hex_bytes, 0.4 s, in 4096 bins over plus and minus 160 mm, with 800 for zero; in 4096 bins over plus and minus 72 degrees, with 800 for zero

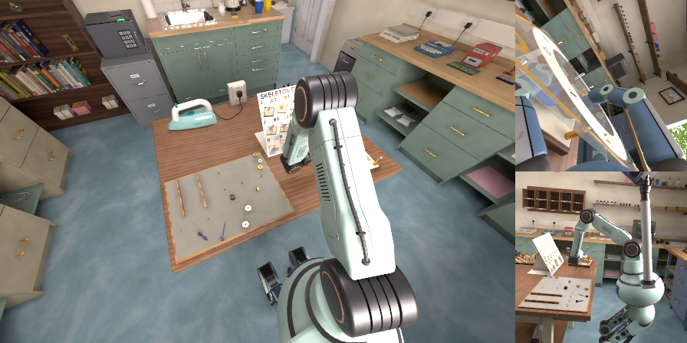R 371 528 513, 94 -6 34, 27 -52 -81, 67, tips 0 -58 146, -7 -6 133, -52 25 146. Base. Head -24 55. Camera 679, 0 82 57, 100 0 0

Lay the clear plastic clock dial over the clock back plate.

7C37D684C7F97F97FC7E68008008007C07F278C800800800800800800800800
